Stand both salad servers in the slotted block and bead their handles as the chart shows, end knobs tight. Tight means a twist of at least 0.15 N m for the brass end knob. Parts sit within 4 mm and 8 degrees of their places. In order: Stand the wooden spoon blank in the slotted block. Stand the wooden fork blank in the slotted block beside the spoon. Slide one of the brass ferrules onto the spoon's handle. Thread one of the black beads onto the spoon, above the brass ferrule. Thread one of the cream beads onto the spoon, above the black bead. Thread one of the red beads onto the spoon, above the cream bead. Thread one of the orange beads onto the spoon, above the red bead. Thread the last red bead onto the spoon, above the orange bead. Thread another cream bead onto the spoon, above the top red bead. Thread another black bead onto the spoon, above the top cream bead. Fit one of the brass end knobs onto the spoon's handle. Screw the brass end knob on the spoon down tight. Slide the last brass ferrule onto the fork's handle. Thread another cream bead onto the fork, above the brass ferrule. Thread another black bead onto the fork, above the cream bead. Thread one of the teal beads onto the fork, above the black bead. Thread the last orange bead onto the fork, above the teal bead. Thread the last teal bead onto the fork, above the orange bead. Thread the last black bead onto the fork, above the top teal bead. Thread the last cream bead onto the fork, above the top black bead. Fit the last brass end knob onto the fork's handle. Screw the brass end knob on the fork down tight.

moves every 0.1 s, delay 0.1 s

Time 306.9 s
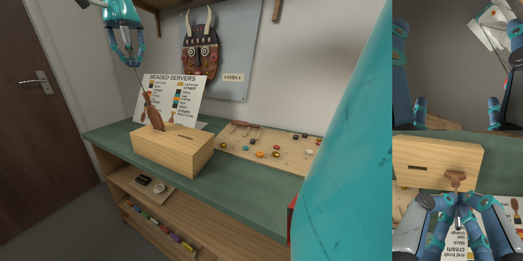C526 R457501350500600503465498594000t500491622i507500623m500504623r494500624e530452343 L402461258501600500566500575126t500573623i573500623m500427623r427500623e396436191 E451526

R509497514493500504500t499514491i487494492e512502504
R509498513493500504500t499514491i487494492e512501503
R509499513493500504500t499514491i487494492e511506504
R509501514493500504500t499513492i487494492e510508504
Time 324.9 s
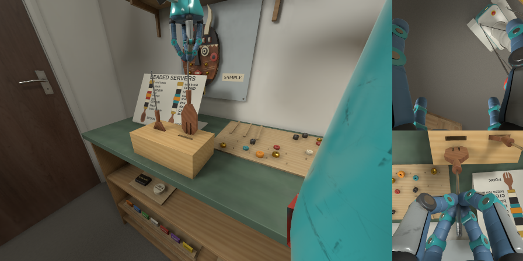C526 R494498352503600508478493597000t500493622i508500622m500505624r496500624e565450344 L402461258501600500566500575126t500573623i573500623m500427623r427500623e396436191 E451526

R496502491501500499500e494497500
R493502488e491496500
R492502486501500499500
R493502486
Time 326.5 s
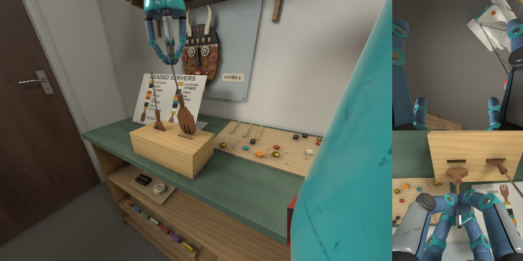C526 R485500336505599511478490597000t500493622i509500622m500505624r496500624e553449345 L402461258501600500566500575126t500573623i573500623m500427623r427500623e396436191 E451526

R500499498501500500500
R499499497
R499498495
R498498494500499501500
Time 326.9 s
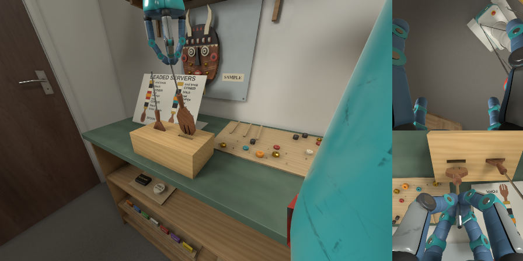C526 R484500336505599512478490597000t500493622i509500622m500505624r496500624e552449345 L402461258501600500566500575126t500573623i573500623m500427623r427500623e396436191 E451526

R498499493
R498499493
R497499494
R497499494
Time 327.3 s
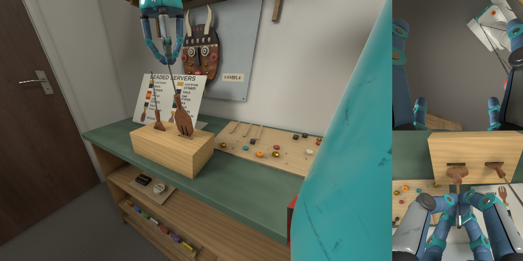C526 R483500333504599512477489597000t500493622i509500622m500505624r496500624e550448345 L402461258501600500566500575126t500573623i573500623m500427623r427500623e396436191 E451526

R498499494
R498499494
R498499495
R499498496
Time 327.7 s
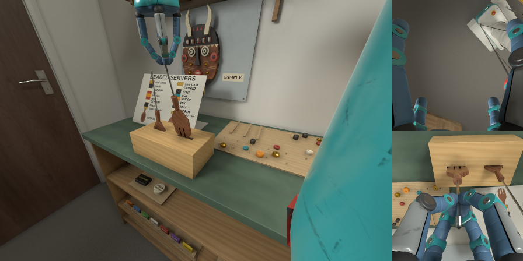C526 R482500331504599512477489597000t500493622i509500622m500505624r496500624e549448345 L402461258501600500566500575126t500573623i573500623m500427623r427500623e396436191 E451526

R500498498
hold
hold
R500500502
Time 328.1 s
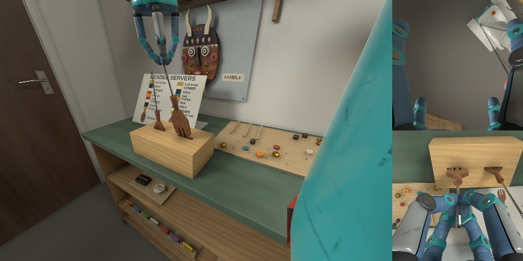C526 R481500330504599512477489597000t500492622i509500622m500505624r496500624e548448345 L402461258501600500566500575126t500573623i573500623m500427623r427500623e396436191 E451526

R499500504499501500500
R501499506497501501500
R505497508496500502500t501510494i481501488r520500485
R508496510495500503500
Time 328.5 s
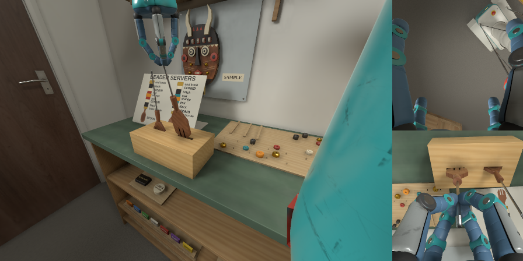C526 R481500333503600509478492597000t500492622i509500622m500505624r496500624e551449345 L402461258501600500566500575126t500573623i573500623m500427623r427500623e396436191 E451526

R508496511494500504500
R508497511494500504500
R509498511494500503500
R509498512494500504500e517502499
